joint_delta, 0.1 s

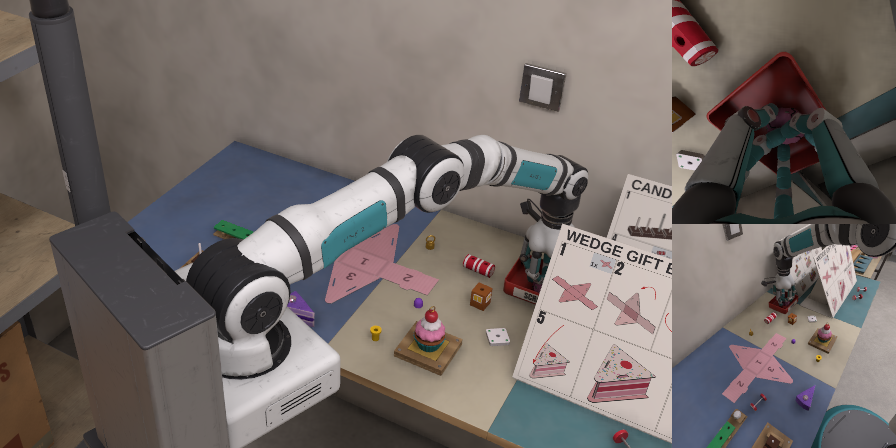R joints 1 74 44 0 61 69, 787 -9 30, 0 0 -100, 35 -94 0, 51, tips 0 -25 152, 6 0 136, 21 29 150, -23 31 151, -6 0 136. Torso joints 739. Base. Camera -401 -798 1190, 50 62 -60, 78 -62 1

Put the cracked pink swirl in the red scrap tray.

R500503499501499499496t500501499i495501497m501501500r500500500l506500497
